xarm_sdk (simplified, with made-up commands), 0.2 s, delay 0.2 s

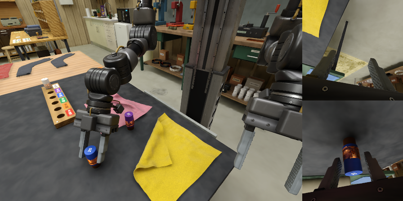R 582 -47 850, 55 23 -80, -39 92 0, 47. L 432 299 946, 49 5 -87, -11 99 0, 66. Base. Camera 650 229 1189, -63 -53 -57, -63 78 -2
right.set_servo_cartesian([582.3, -46.6, 850.1, 180.0, 36.8, -157.2])
right.set_gripper_position(360)
left.set_servo_cartesian([432.0, 298.7, 945.8, -179.9, 29.7, -173.5])
left.set_gripper_position(508)
base.move(0.0, 0.0, 0.0)

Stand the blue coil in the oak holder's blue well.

right.set_servo_cartesian([582.4, -46.7, 857.2, 180.0, 36.8, -157.3])
right.set_gripper_position(204)
left.set_servo_cartesian([432.2, 298.4, 945.8, -180.0, 29.8, -173.6])
